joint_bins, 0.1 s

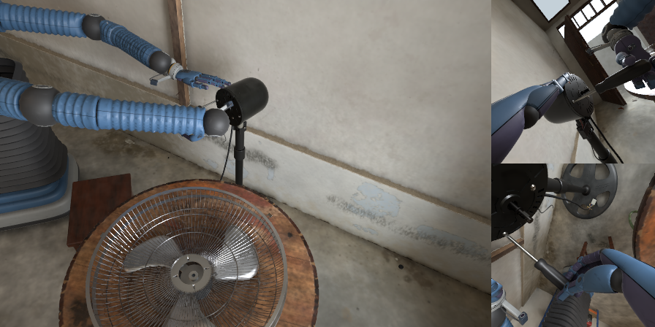R joints -62 138 56 36 158 -110 61, 867 -505 834, -40 92 -5, -1 -6 -100, 22, tips 16 24 145, 23 60 142, 6 61 142, -10 45 133. L joints 98 -3 -80 62 31 -27 60, 962 -400 795, 36 -53 -76, -68 42 -61, 33, tips 62 -120 84, 27 -161 111, 4 -176 113, -19 -160 115. Torso joints 128. Camera 765 -1476 1616, 23 65 -73, 96 -29 5

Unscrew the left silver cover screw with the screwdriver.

128 128 128 127 128 128 128 16 128 128 128 128 128 128 128 128 128 128 128 128 128 128 128 128 128 128 128 40 128 128 128 128 128 128 128 128 128 128 127 127 128
